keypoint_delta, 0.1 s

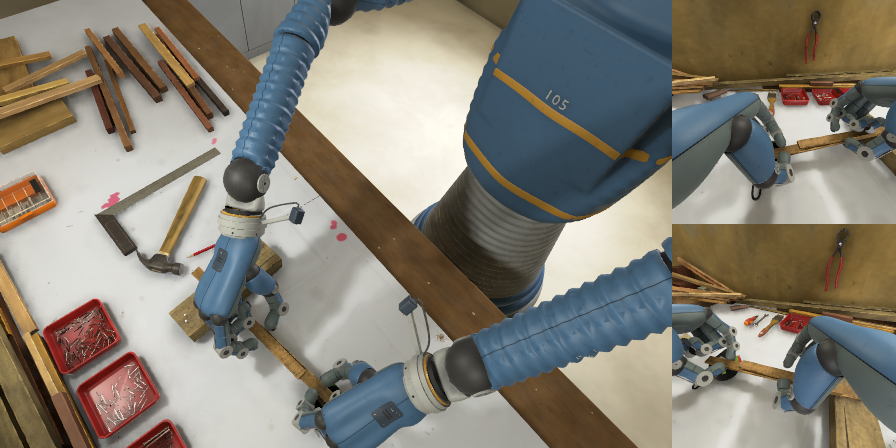R -123 826 243, 36 86 -35, -66 -3 -75, 13, tips 29 47 176, 32 102 179, 11 70 118, -19 65 105. L -10 833 146, -44 83 35, 66 4 75, 4, tips 30 -52 176, 33 -93 178, 11 -72 102, -19 -69 90. Camera 877, 2 85 52, 100 -3 0

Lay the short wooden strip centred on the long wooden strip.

R500493501503500503497500496t499498500i499503500m500500501r500500501 L500501500497500497503500504t500500500m500501500r500500500
